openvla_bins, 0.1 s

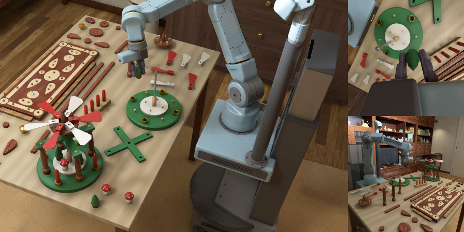R -121 -167 1557, 11 89 44, -85 31 -42, 25. Base. Camera 1163, 8 -72 -69

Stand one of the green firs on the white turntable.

132 136 142 128 119 121 1 128 128 128
